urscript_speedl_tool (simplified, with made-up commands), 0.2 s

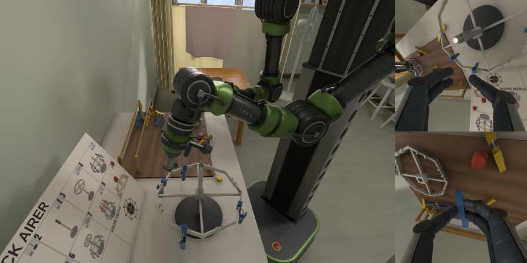R -19 544 864, -47 87 14, 17 25 -95, 6, tips 0 -12 145, 12 12 146, -12 10 147. L -41 423 458, -3 92 40, -44 35 -83, 28, tips 0 23 146, 12 -22 147, -12 -22 146. Base. Camera 662, 2 58 81, 100 -3 0

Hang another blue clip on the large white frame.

right: speedl(in_tool([-0.048, 0.167, -0.125, 0.06, -0.78, -0.79]), a=5)
right: rq_move(255)
right: set_thumb([0.000, 0.000, 0.000])
right: set_index([0.000, 0.000, 0.000])
right: set_middle([0.000, 0.000, 0.000])
left: speedl(in_tool([-0.106, -0.223, 0.111, 0.75, -0.33, 0.48]), a=5)
left: rq_move(199)
left: set_thumb([0.000, 0.000, 0.000])
left: set_index([0.000, 0.000, 0.000])
left: set_middle([0.000, 0.000, 0.000])
set_base([0.000, 0.000, 0.00])
